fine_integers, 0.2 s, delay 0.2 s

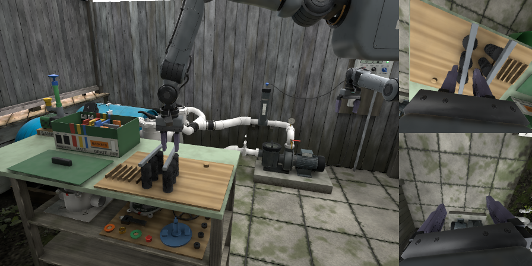R 582 -279 1023, 0 0 -100, 0 100 0, 94. L 47 695 1001, 0 -1 -100, 11 99 -1, 36. Base. Camera -800 594 1373, 94 -1 -35, 0 -100 2
58238,-27902,102278,3,31416,-4,9400,4697,69468,100090,-1667,-31365,93,3634,0,0,0

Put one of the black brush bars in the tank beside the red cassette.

58242,-27895,102279,1,31416,-1,9400,4688,69466,99066,-1672,-31362,54,3634,0,-3,0
